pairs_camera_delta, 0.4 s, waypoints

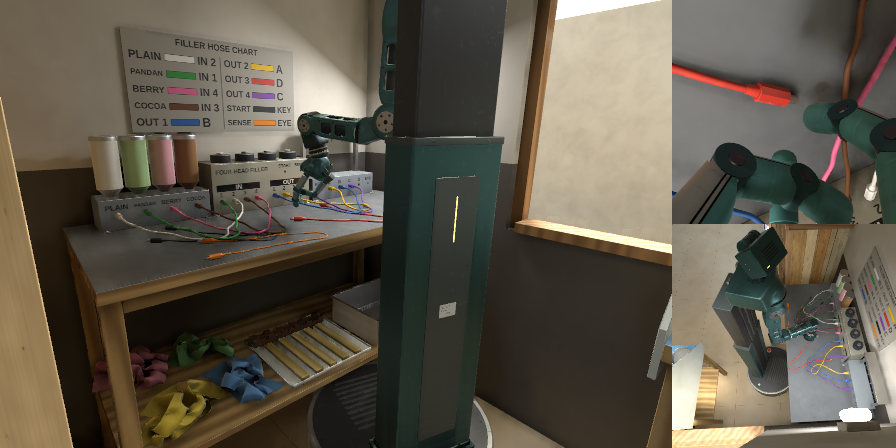R -108 -67 1193, -43 87 25, -90 -42 -9, 34, tips 0 29 106, 20 12 153, -20 12 152. Base. Camera 298, 1 -97 -25

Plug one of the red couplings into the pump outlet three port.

position x=+10 y=+46 z=+12 rotation rx=-0.7 ry=-4.5 rz=-1.1 grip=+1 thumb thumb_x=+0 thumb_y=+0 thumb_z=+0 index index_x=+0 index_y=+0 index_z=+0 middle middle_x=+0 middle_y=+0 middle_z=+0 | base forward=+0 left=+0 turn_left=+0.0
